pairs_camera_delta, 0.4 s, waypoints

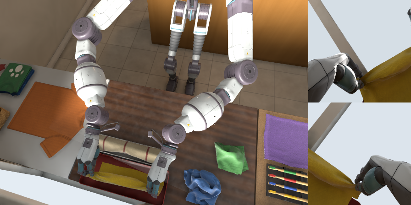R -284 307 859, -10 89 44, -24 41 -88, 0, tips 20 45 154, 32 61 155, 5 61 154. L -4 364 812, -14 89 44, 29 -39 87, 0, tips 20 -46 153, 32 -66 155, 6 -66 155. Base. Camera 1812, -7 -45 -89

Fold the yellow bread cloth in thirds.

R: position x=+1 y=-43 z=-50 rotation rx=+8.1 ry=+0.5 rz=-3.2 thumb thumb_x=+5 thumb_y=+33 thumb_z=-14 index index_x=-4 index_y=-20 index_z=-9 middle middle_x=+1 middle_y=-8 middle_z=-4 | L: position x=+1 y=-40 z=-50 rotation rx=+8.0 ry=+1.9 rz=-1.6 thumb thumb_x=+5 thumb_y=-30 thumb_z=-13 index index_x=-3 index_y=+22 index_z=-10 middle middle_x=+0 middle_y=+11 middle_z=-5 | base forward=+0 left=+0 turn_left=+0.0
